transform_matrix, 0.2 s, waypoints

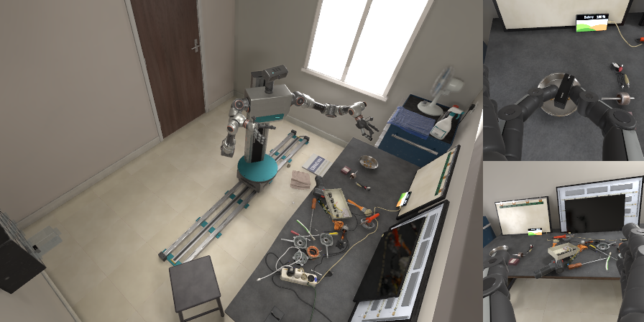R 570 -188 447, 72 69 -7, 69 -72 -5, 126, tips 0 -75 145, 23 74 147, 0 74 147, -23 74 147. L 565 667 262, 73 34 -59, 42 -91 -1, 11, tips 0 15 145, 23 -88 141, 0 -13 147, -23 -88 141. Base. Camera 1777 -742 1539, -66 21 -72, 26 96 4
right matrix: 0.085 0.689 0.720 0.570 0.013 -0.723 0.690 -0.188 0.996 -0.049 -0.070 0.447; gripper: 0.126; thumb: 0.000 -0.075 0.145; index: 0.023 0.074 0.147; middle: 0.000 0.074 0.147; ring: -0.023 0.074 0.147
left matrix: 0.534 0.422 0.733 0.565 0.244 -0.907 0.344 0.667 0.810 -0.005 -0.587 0.262; gripper: 0.011; thumb: 0.000 0.015 0.145; index: 0.023 -0.088 0.141; middle: 0.000 -0.013 0.147; ring: -0.023 -0.088 0.141
base: 0.000 0.000 0.000

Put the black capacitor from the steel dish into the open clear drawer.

right matrix: 0.084 0.689 0.720 0.570 0.013 -0.723 0.691 -0.189 0.996 -0.049 -0.070 0.447
left matrix: 0.486 0.565 0.666 0.544 0.328 -0.825 0.460 0.654 0.810 -0.005 -0.587 0.305; gripper: 0.000; thumb: 0.000 0.009 0.142; index: 0.023 -0.087 0.141; middle: 0.000 -0.004 0.144; ring: -0.023 -0.087 0.141
